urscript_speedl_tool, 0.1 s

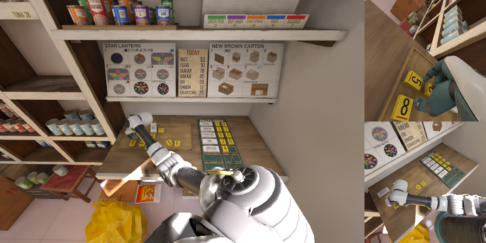R -308 602 538, 0 98 18, -99 -2 12, 23, tips 15 20 124, 15 74 126, 6 44 74, -10 40 66, -22 39 59. Base. Head -45 40. Camera 661, 0 65 76, 100 0 0

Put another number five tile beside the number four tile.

speedl(in_tool([0.000, 0.000, 0.000, 0.00, 0.00, 0.00]), a=5)
rq_move(193)
set_thumb([0.000, 0.000, 0.000])
set_index([0.000, 0.000, 0.000])
set_middle([0.000, 0.000, 0.000])
set_ring([0.000, 0.000, 0.000])
set_little([0.000, 0.000, 0.000])
set_base([-0.003, 0.001, 0.04])
set_head([0.00, 0.00])
